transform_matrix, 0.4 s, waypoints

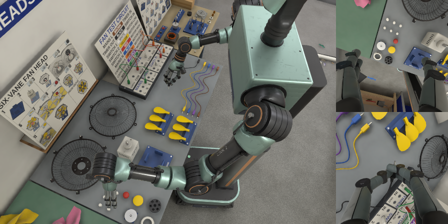R 334 -294 934, 24 38 -89, 81 43 40, 0, tips 0 -6 143, 12 -3 142, -12 14 147. L 530 340 1080, 0 0 -100, 0 -100 0, 126, tips 0 75 145, 12 -74 147, -12 -74 147. Base. Camera 356 581 2070, -1 -51 -86, -100 -5 5
right matrix: -0.538 0.808 0.242 0.334 0.820 0.433 0.375 -0.294 0.198 0.400 -0.895 0.934; gripper: 0.000; thumb: 0.000 -0.006 0.143; index: 0.012 -0.003 0.142; middle: -0.012 0.014 0.147
left matrix: 1.000 0.000 -0.003 0.530 0.000 -1.000 0.000 0.340 -0.003 0.000 -1.000 1.080; gripper: 0.126; thumb: 0.000 0.075 0.145; index: 0.012 -0.074 0.147; middle: -0.012 -0.074 0.147
base: 0.000 0.000 0.000

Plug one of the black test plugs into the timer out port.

right matrix: -0.789 0.476 0.388 0.392 0.498 0.866 -0.049 -0.363 -0.359 0.155 -0.920 0.962; thumb: 0.000 0.020 0.126; index: 0.012 -0.017 0.133; middle: -0.012 -0.019 0.129
